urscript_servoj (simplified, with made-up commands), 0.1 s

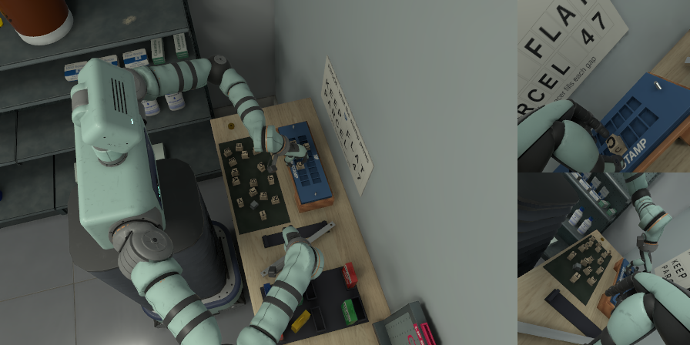R joints 57 84 -60 116 133 -62 -35, 398 -235 178, 0 0 -100, 9 100 1, 60, tips 13 -11 103, 13 88 104, 5 36 63. L joints 66 35 -69 103 62 -99 112, 505 43 107, 1 0 -100, -100 0 -1, 16, tips 13 -19 104, 13 -60 106, 5 -36 62. Torso joints 281. Base. Camera 276 -570 1321, 7 45 -89, 97 -24 -4
right: servoj([0.9967, 1.4662, -1.0386, 2.0213, 2.3182, -1.0767, -0.6162])
right: rq_move(66)
right: set_thumb([0.013, -0.011, 0.103])
right: set_index([0.013, 0.088, 0.104])
right: set_middle([0.005, 0.036, 0.063])
left: servoj([1.1595, 0.6119, -1.2054, 1.8005, 1.0884, -1.7272, 1.9476])
left: rq_move(203)
left: set_thumb([0.013, -0.019, 0.104])
left: set_index([0.013, -0.060, 0.106])
left: set_middle([0.005, -0.036, 0.062])
set_torso([0.281])
set_base([0.000, 0.000, 0.0000])

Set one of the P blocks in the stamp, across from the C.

right: rq_move(65)
right: set_thumb([0.013, -0.010, 0.103])
right: set_index([0.014, 0.089, 0.104])
left: servoj([1.1210, 0.5989, -1.2384, 1.9107, 1.0609, -1.7847, 2.0073])
left: set_thumb([0.013, -0.018, 0.104])
left: set_index([0.012, -0.060, 0.105])
left: set_middle([0.005, -0.036, 0.063])
set_base([0.000, 0.000, -0.0002])
